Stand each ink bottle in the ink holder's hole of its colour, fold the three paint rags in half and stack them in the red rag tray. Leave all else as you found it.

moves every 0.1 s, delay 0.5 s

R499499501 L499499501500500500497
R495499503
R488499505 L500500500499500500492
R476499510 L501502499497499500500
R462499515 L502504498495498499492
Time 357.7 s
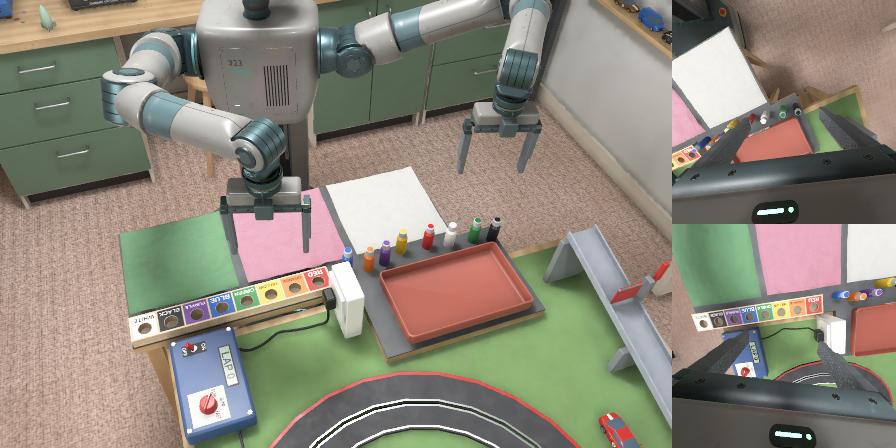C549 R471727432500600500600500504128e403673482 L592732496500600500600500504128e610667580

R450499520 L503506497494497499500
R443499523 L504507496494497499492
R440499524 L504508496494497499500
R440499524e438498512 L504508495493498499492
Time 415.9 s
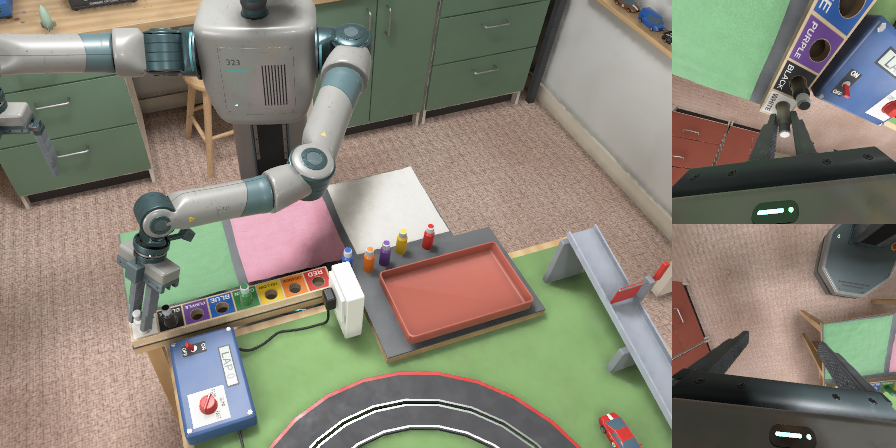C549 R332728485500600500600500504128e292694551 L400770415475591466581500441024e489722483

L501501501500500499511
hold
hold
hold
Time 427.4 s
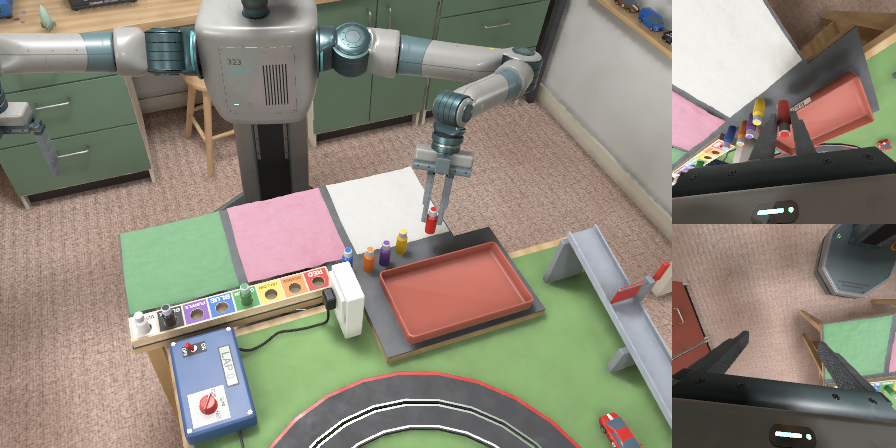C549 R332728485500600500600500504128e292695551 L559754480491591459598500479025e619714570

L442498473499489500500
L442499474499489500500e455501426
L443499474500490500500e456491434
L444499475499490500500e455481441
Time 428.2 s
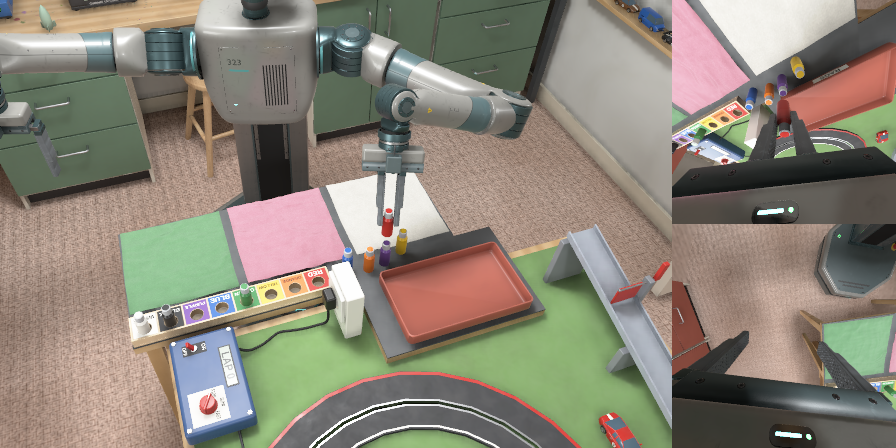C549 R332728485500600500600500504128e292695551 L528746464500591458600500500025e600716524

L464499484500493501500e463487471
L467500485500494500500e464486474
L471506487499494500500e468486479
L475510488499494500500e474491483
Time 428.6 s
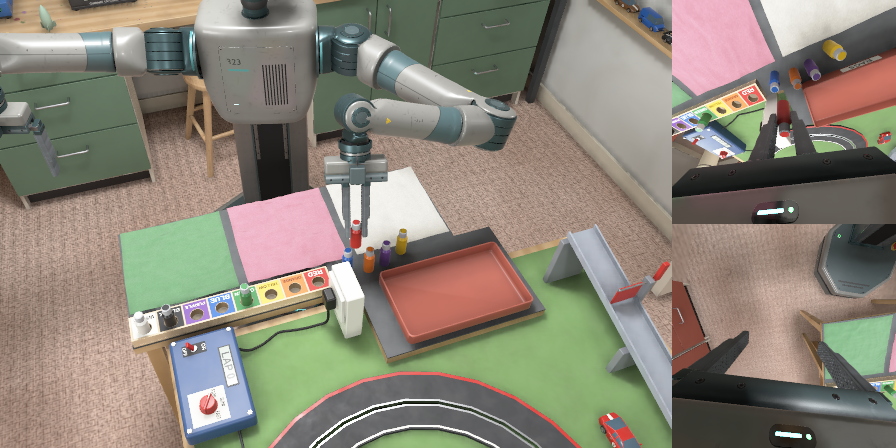C549 R332728485500600500600500504128e292695551 L511746456505590458599500510024e586708508

L481518492
L487523494
L494527498
L498529500
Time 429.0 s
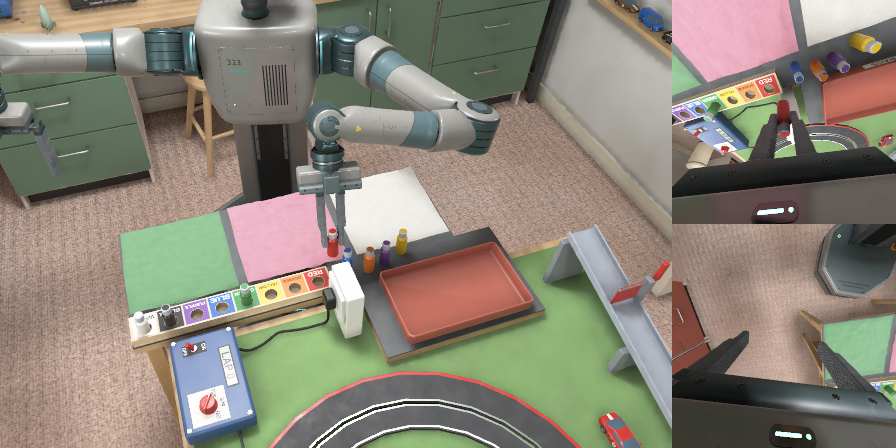C549 R332728485500600500600500504128e292695551 L500746450508591459598500518024e575703500

L500529501
L501527501
L501522501
L501516501
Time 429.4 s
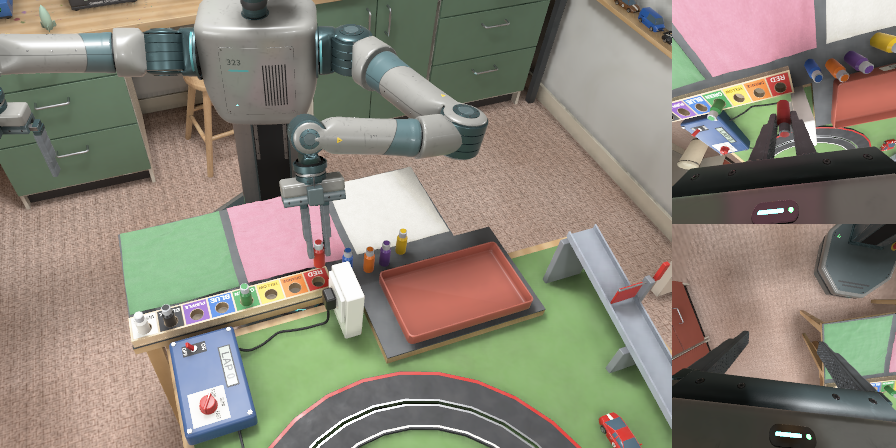C549 R332728485500600500600500504128e292695551 L494753447509590458598500522024e569704496

hold
L501503501
hold
hold
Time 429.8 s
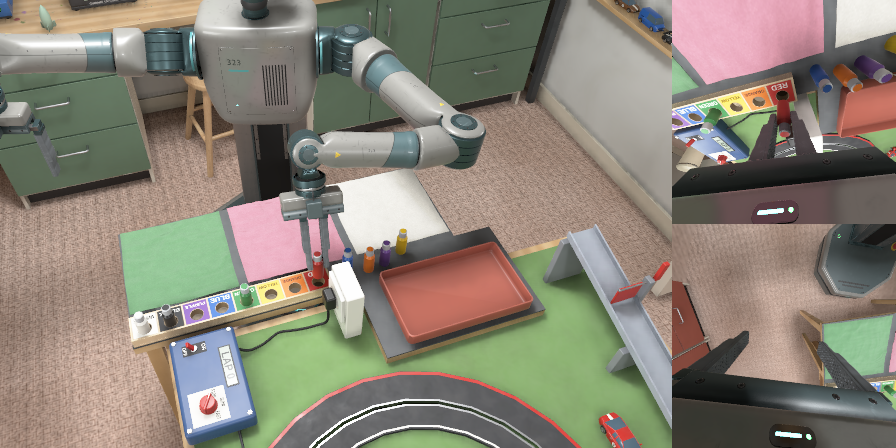C549 R332728485500600500600500504128e292695551 L494762447509590458598500522024e570710496

hold
hold
hold
hold
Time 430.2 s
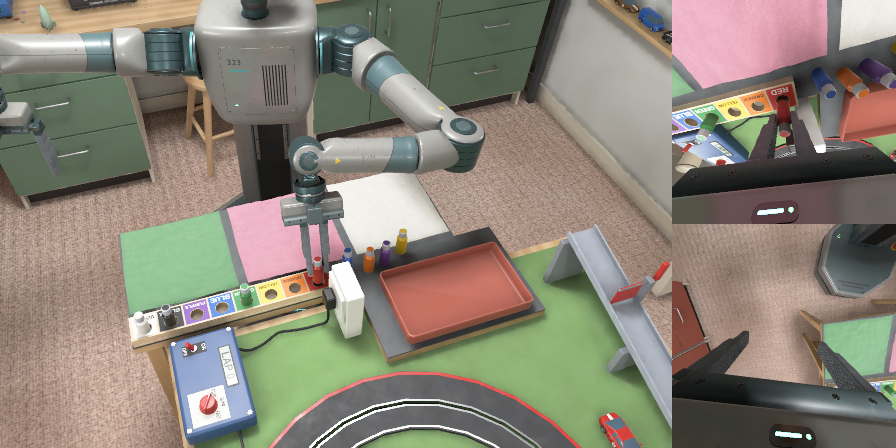C549 R332728485500600500600500504128e292695551 L494765447509590458598500521024e570712496

hold
L501500501
L501503501
L502505501
L502506501501500500500
L501506501
L501506501
L500507501
L501506501
L501506501
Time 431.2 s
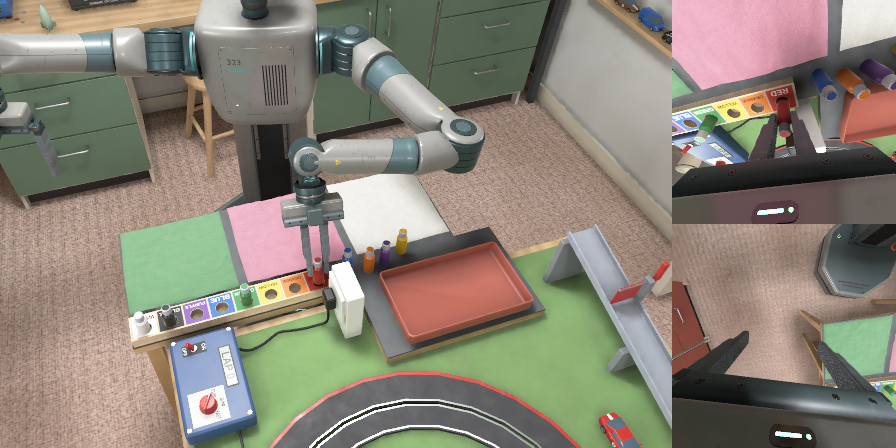C549 R332728485500600500600500504128e292695551 L494766447509591458598500521024e570713496

L501506501
L501506501
L501506501
L501506501
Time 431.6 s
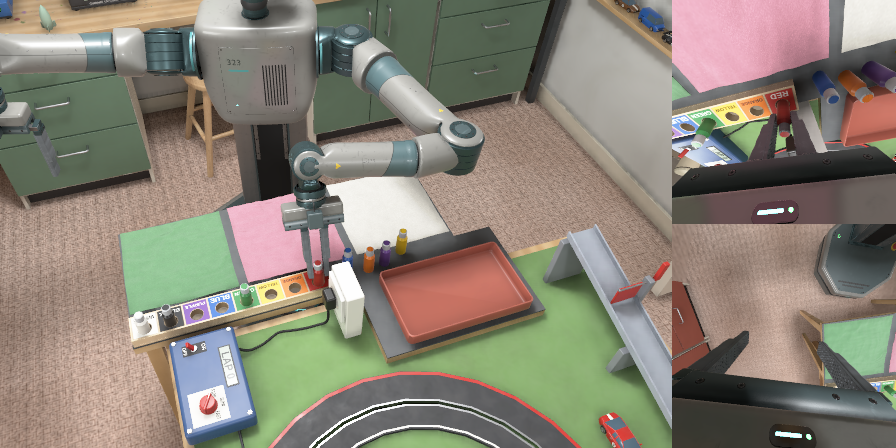C549 R332728485500600500600500504128e292695551 L494769447509591459598500521024e570714496

L500506501
hold
L501499501
hold
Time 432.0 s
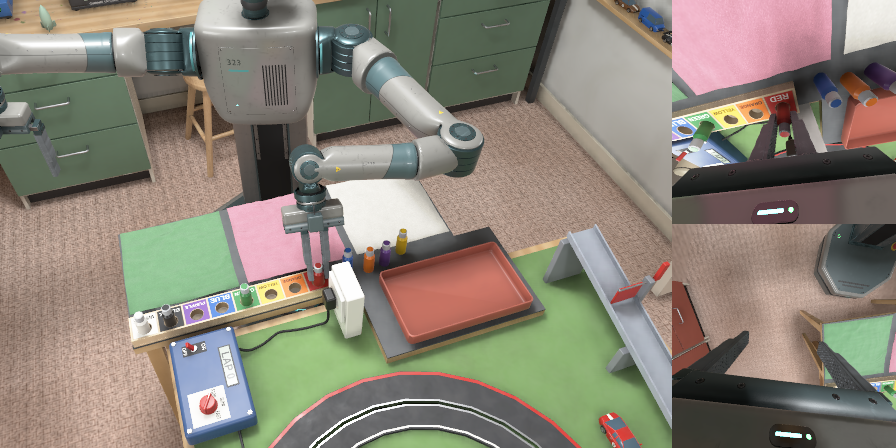C549 R332728485500600500600500504128e292695551 L494771447509591459598500521024e570716496

L501499501
hold
hold
hold
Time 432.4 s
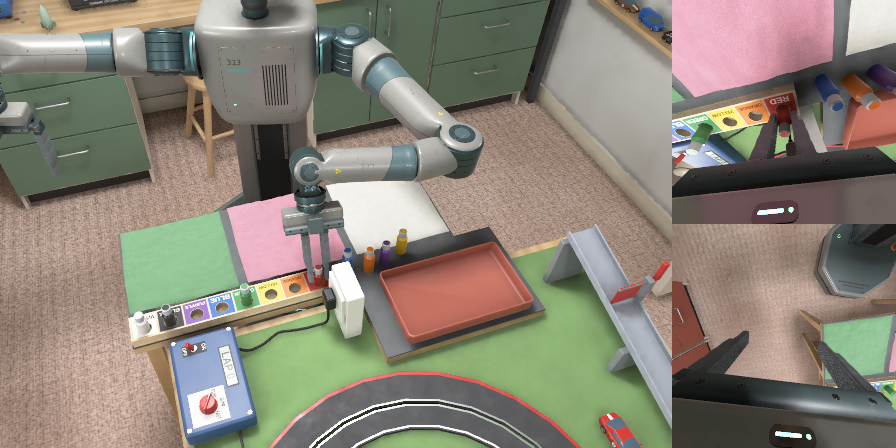C549 R332728485500600500600500504128e292695551 L494772447509591459598500522024e570717496

L501499501500500500511
L500499501
hold
hold
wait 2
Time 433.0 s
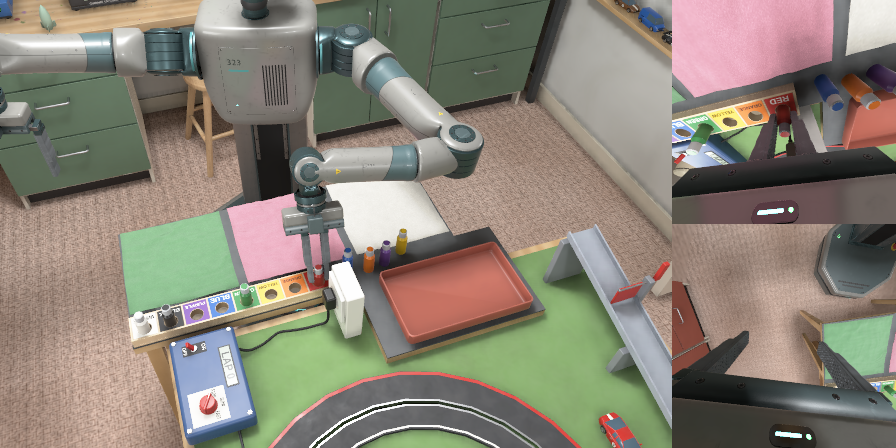C549 R332728485500600500600500504128e292695551 L494772447509591459598500521024e570716496

L501489501
L501477501
L502460501
L504449502
L513447507501503500500
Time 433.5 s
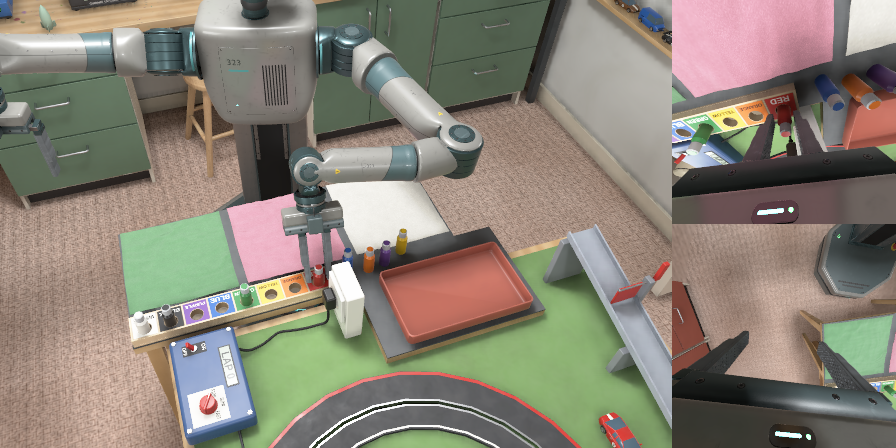C549 R332728485500600500600500504128e292695551 L494772447509591459598500522035e570716496

L524454515503506500500
L538470523505509500500
L548484528507511500500e547491536
L554495531508513500500
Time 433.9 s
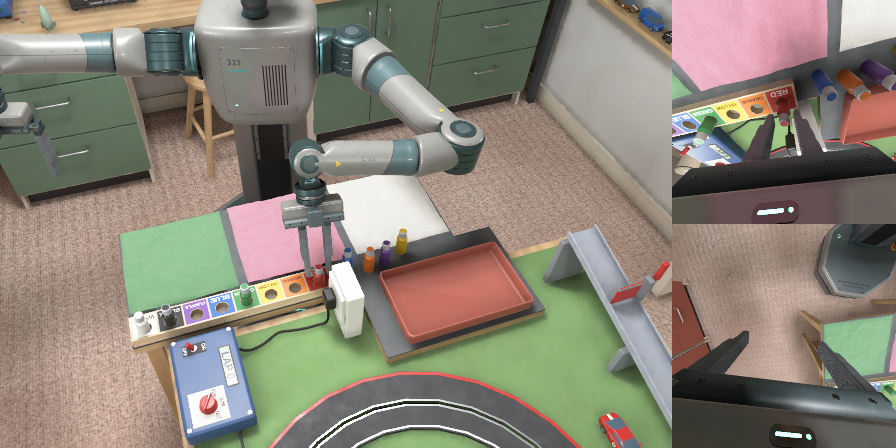C549 R332728485500600500600500504128e292695551 L495762447509591459598500521035e570711496

L555499532509514500503
L553500532508514500500
L551500531508513500500
L548500529507512500500
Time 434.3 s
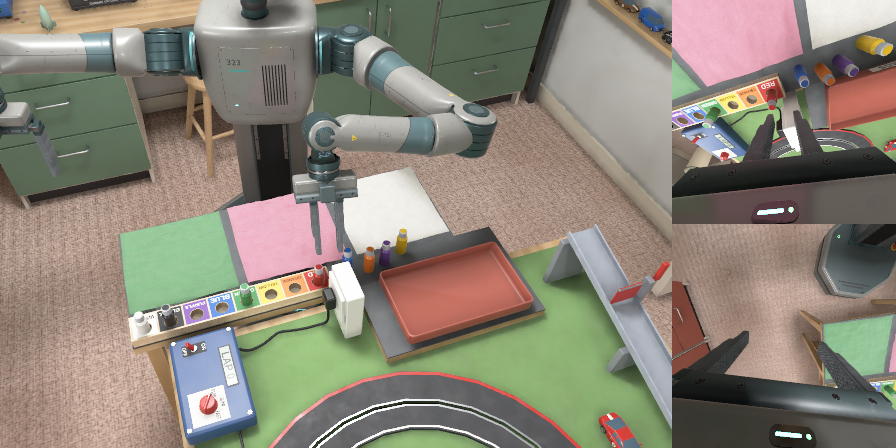C549 R332728485500600500600500504128e292695551 L504750453506593463599499513035e580705503

L546500527507511500500
L543501525507510500500
L539503523507509500500
L534509520506508500500
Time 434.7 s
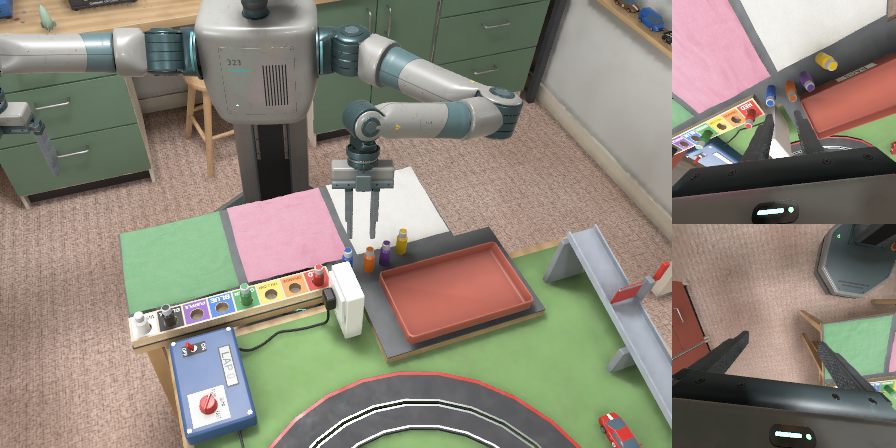C549 R332728485500600500600500504128e292695551 L522750463500596471600499497038e596706519

L528515517505507500500
L519521512
L512523508
L505520504
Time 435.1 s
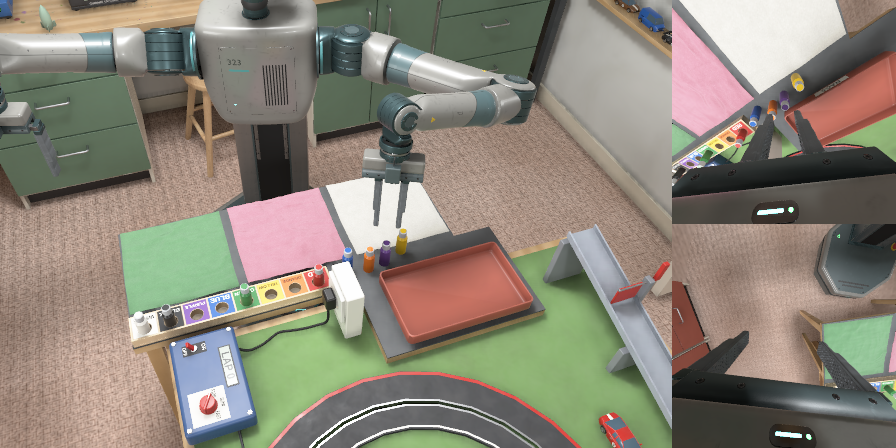C549 R332728485500600500600500504128e292695551 L536750472497598478599500485038e606707533

L502514502
hold
hold
L500500501
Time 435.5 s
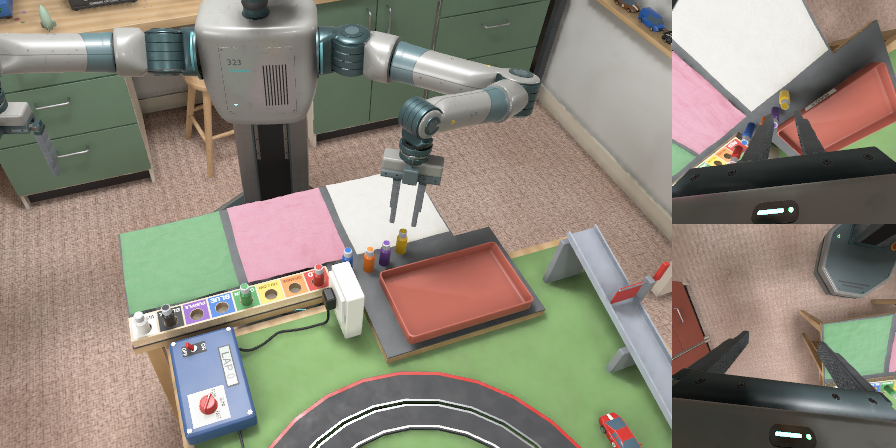C549 R332728485500600500600500504128e292695551 L543756476496598483598501479038e610710541

hold
hold
hold
hold
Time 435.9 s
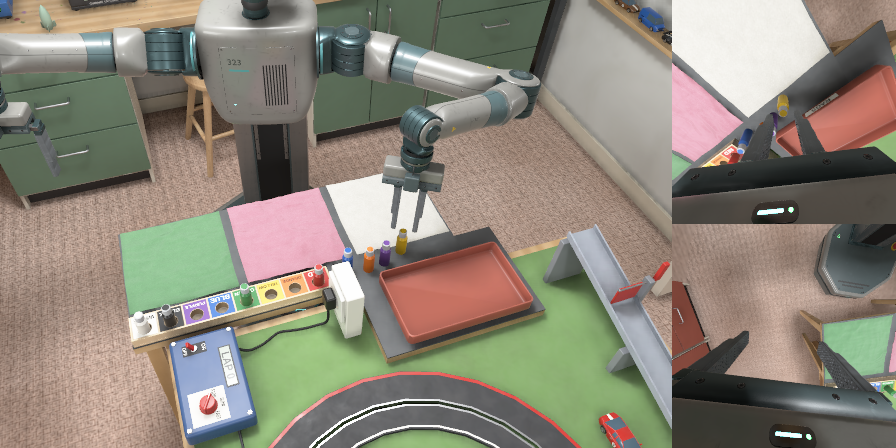C549 R332728485500600500600500504128e292695551 L544760477496598483598500479038e610711542

hold
L499499501
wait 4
L501501501500501500500
L501503501
L501505501
L500506501
L500506501e500499499
L500506501
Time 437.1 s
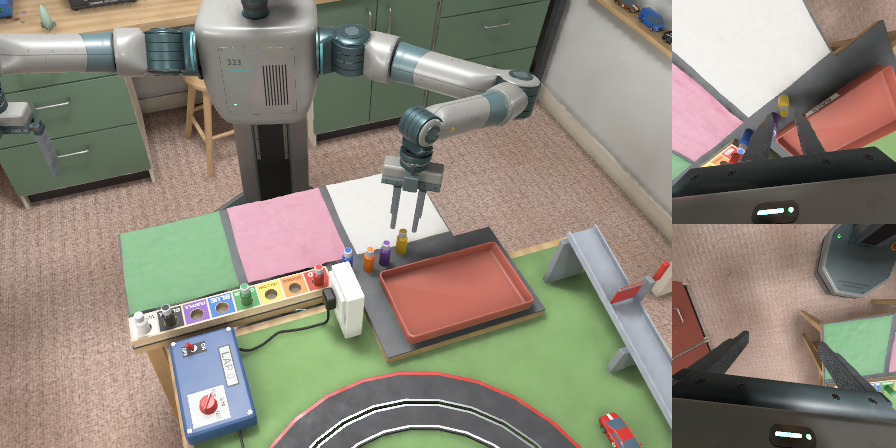C549 R332728485500600500600500504128e292695551 L544760477496598483598500479038e610711542

L500506501
L500507501
L500507501
L501507501
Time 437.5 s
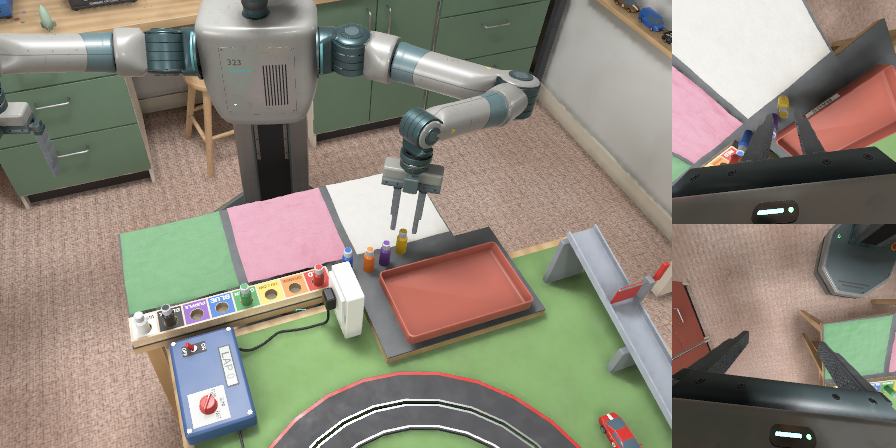C549 R332728485500600500600500504128e292695551 L544762477496598483598500478038e610712542

L501507501
L501507501
L500507501
L500507501
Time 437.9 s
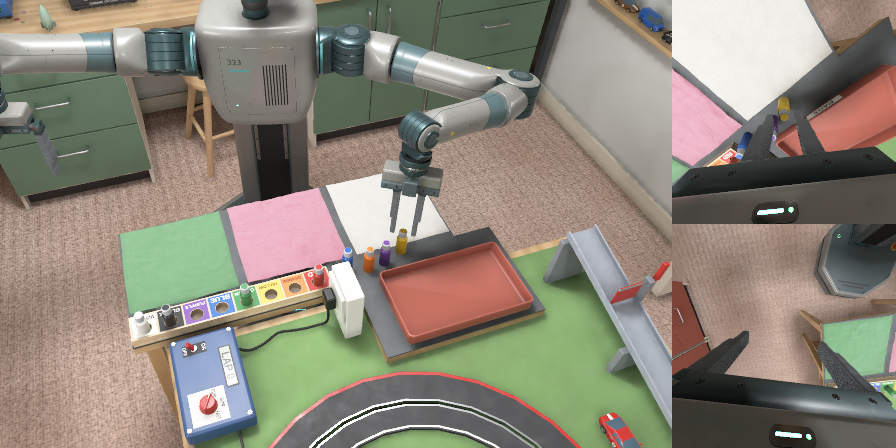C549 R332728485500600500600500504128e292695551 L544764477496598483598500478038e610712542

L500507501
L500507501
L500507501
L500507501
